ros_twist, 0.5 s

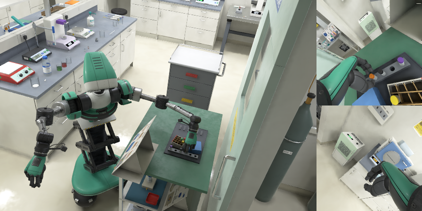R 664 -553 282, 4 -14 -99, 77 -63 12, 10, tips 15 33 124, 21 57 126, 4 59 126, -10 43 56, -22 41 51. L 664 391 62, 0 -1 -100, -67 74 -1, 23, tips 15 -28 124, 24 -66 125, 7 -66 126, -10 -40 66, -22 -39 60. Base. Camera 1619 -601 1386, -65 48 -58, 54 84 9

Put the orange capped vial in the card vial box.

right_twist: {linear: {x: 0.000, y: 0.000, z: 0.000}, angular: {x: 0.00, y: 0.00, z: 0.00}}
right_gripper: {position: 0.009}
right_thumb: {thumb_x: 0.000, thumb_y: 0.000, thumb_z: 0.000}
right_index: {index_x: 0.000, index_y: 0.000, index_z: 0.000}
right_middle: {middle_x: 0.000, middle_y: 0.000, middle_z: 0.000}
right_ring: {ring_x: 0.000, ring_y: 0.000, ring_z: 0.000}
right_little: {little_x: 0.000, little_y: 0.000, little_z: 0.000}
left_twist: {linear: {x: 0.001, y: -0.001, z: -0.010}, angular: {x: 0.00, y: 0.00, z: 0.00}}
left_gripper: {position: 0.019}
left_thumb: {thumb_x: 0.000, thumb_y: -0.006, thumb_z: 0.000}
left_index: {index_x: -0.002, index_y: 0.006, index_z: 0.000}
left_middle: {middle_x: -0.002, middle_y: 0.008, middle_z: 0.000}
left_ring: {ring_x: 0.000, ring_y: 0.000, ring_z: 0.000}
left_little: {little_x: 0.000, little_y: 0.000, little_z: 0.000}
cmd_vel: {linear: {x: 0.000, y: 0.000}, angular: {z: 0.000}}
